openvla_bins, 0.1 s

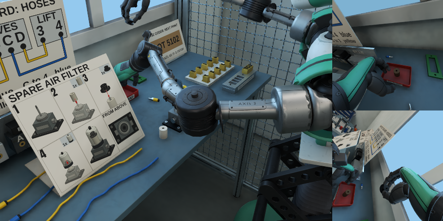R -132 -349 1090, -41 77 49, -82 -8 -56, 15, tips 14 31 124, 23 61 125, 6 62 125, -10 43 56, -22 42 51. L -150 -105 1096, 3 51 86, 100 3 -5, 43, tips 15 -17 125, 24 -76 126, 6 -76 125, -10 -41 64, -22 -40 57. Base. Camera 627, -1 -83 -56

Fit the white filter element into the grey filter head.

128 128 128 128 128 128 1 128 128 128 128 128 128 128 128 128 128 128 128 128 128 128 141 134 116 128 130 129 117 128 128 128 128 128 128 128 128 128 128 128 128 128 128 128 128 128 128
